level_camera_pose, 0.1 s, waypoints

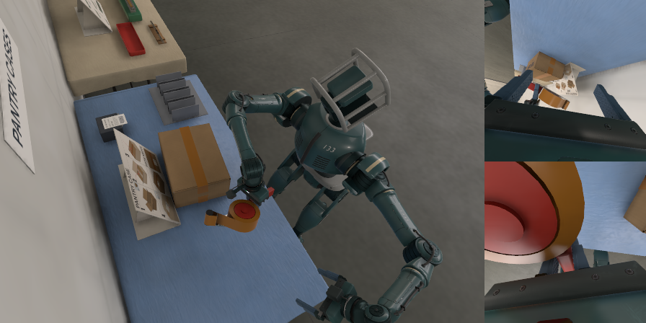R 144 940 488, 16 98 -8, -68 16 72, 22. L 315 913 199, -54 66 52, -67 3 -74, 110. Base. Camera 1240, 9 81 58, 99 -11 0
R536735372516598492432516572022 L579728300446566552433503426110 B500500500

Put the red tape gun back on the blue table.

R535756373522597511432507573000 L579728300446567552433503426110
